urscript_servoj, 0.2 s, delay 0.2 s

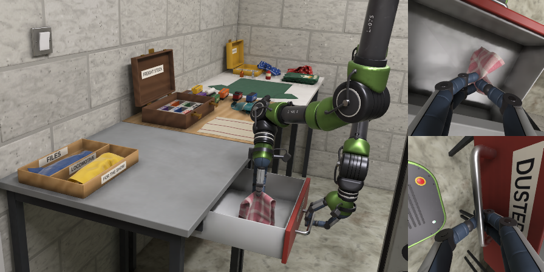R joints -91 -3 56 -3 -53 93, 173 43 692, 67 -1 -74, 74 0 67, 0, tips 0 2 142, 12 4 146, -12 6 146. L joints -34 -5 80 -28 -107 -43, 335 113 800, 0 4 -100, -24 97 4, 0, tips 0 8 145, 12 -4 146, -12 -4 147. Torso joints 777. Base. Camera 83 1296 1381, 33 -89 -33, -93 -37 5
servoj([-1.5920, -0.0580, 0.9782, -0.0467, -0.9280, 1.6254]) # right
rq_move(255) # right
set_thumb([0.000, 0.002, 0.142]) # right
set_index([0.012, 0.004, 0.146]) # right
set_middle([-0.012, 0.006, 0.146]) # right
servoj([-0.5975, -0.0840, 1.4048, -0.4944, -1.8722, -0.7451]) # left
rq_move(255) # left
set_thumb([0.000, 0.008, 0.145]) # left
set_index([0.012, -0.004, 0.146]) # left
set_middle([-0.012, -0.004, 0.147]) # left
set_torso([0.777])
set_base([0.000, 0.000, 0.0000])

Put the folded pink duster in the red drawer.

servoj([-1.6010, -0.0589, 0.9837, -0.0494, -0.9322, 1.6349]) # right
set_thumb([0.000, 0.019, 0.131]) # right
set_index([0.012, -0.015, 0.136]) # right
set_middle([-0.012, -0.011, 0.137]) # right
servoj([-0.6476, -0.0537, 1.3401, -0.4734, -1.8369, -0.7223]) # left
rq_move(254) # left
set_thumb([0.000, -0.010, 0.136]) # left
set_index([0.012, 0.009, 0.140]) # left
set_middle([-0.012, 0.010, 0.140]) # left
set_base([0.000, 0.000, 0.0001])
